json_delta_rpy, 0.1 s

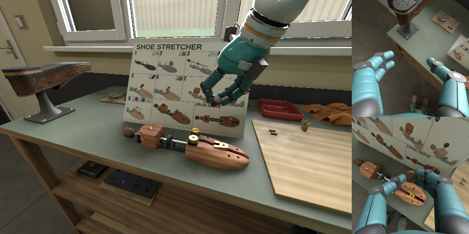R 504 -152 140, 51 10 -85, 15 -99 -3, 17, tips 0 -17 145, 12 17 146, -12 17 146. L 507 349 259, 60 16 -79, 26 -97 0, 69, tips 0 44 145, 12 -43 147, -12 -43 147. Base. Head -7 28. Camera 197 -11 254, 88 -11 -46, -12 -99 0

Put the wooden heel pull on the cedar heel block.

{"right": {"position": {"x": 2.5, "y": 8.8, "z": 0.1}, "rotation": {"roll": -2.9, "pitch": 0.0, "yaw": 5.2}, "grip": 0.02}}
